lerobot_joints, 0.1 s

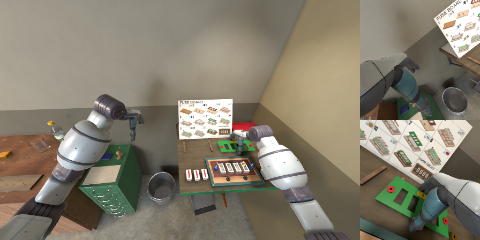R joints 34 32 -13 93 33 -71 5, 744 -344 21, 0 -1 -100, 99 14 -1, 107, tips 21 -6 154, 34 121 155, 9 121 154. L joints 37 37 -12 119 33 -96 26, 649 298 210, 0 0 -100, -100 0 0, 119, tips 21 13 152, 30 -130 154, 6 -130 154. Torso joints 551. Base. Camera 139 7 684, 79 6 -61, 8 -100 0
{"right_j1.pos": 33.8, "right_j2.pos": 32.2, "right_j3.pos": -13.5, "right_j4.pos": 92.7, "right_j5.pos": 32.8, "right_j6.pos": -70.8, "right_j7.pos": 5.3, "right_grip.pos": 90, "right_thumb_x.pos": 20.8, "right_thumb_y.pos": -6.5, "right_thumb_z.pos": 153.7, "right_index_x.pos": 33.6, "right_index_y.pos": 121.1, "right_index_z.pos": 154.8, "right_middle_x.pos": 9.0, "right_middle_y.pos": 120.5, "right_middle_z.pos": 154.3, "left_j1.pos": 37.1, "left_j2.pos": 37.3, "left_j3.pos": -11.7, "left_j4.pos": 119.0, "left_j5.pos": 33.1, "left_j6.pos": -96.3, "left_j7.pos": 25.9, "left_grip.pos": 100, "left_thumb_x.pos": 21.4, "left_thumb_y.pos": 13.5, "left_thumb_z.pos": 151.9, "left_index_x.pos": 30.0, "left_index_y.pos": -129.6, "left_index_z.pos": 153.6, "left_middle_x.pos": 5.8, "left_middle_y.pos": -130.1, "left_middle_z.pos": 154.5, "t1.pos": 550.5, "forward.pos": 0.0, "left.pos": 0.0, "turn_left.pos": 0.0}

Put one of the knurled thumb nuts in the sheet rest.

{"right_j1.pos": 33.8, "right_j2.pos": 32.2, "right_j3.pos": -13.5, "right_j4.pos": 92.7, "right_j5.pos": 32.8, "right_j6.pos": -70.8, "right_j7.pos": 5.3, "right_grip.pos": 92, "right_thumb_x.pos": 21.8, "right_thumb_y.pos": -7.7, "right_thumb_z.pos": 153.2, "right_index_x.pos": 33.6, "right_index_y.pos": 123.5, "right_index_z.pos": 154.8, "right_middle_x.pos": 9.1, "right_middle_y.pos": 125.4, "right_middle_z.pos": 154.3, "left_j1.pos": 37.1, "left_j2.pos": 37.3, "left_j3.pos": -11.7, "left_j4.pos": 119.0, "left_j5.pos": 33.1, "left_j6.pos": -96.3, "left_j7.pos": 25.9, "left_grip.pos": 100, "left_thumb_x.pos": 21.3, "left_thumb_y.pos": 13.5, "left_thumb_z.pos": 151.9, "left_index_x.pos": 30.0, "left_index_y.pos": -129.6, "left_index_z.pos": 153.6, "left_middle_x.pos": 5.8, "left_middle_y.pos": -130.1, "left_middle_z.pos": 154.5, "t1.pos": 550.5, "forward.pos": 0.0, "left.pos": 0.0, "turn_left.pos": 0.0}
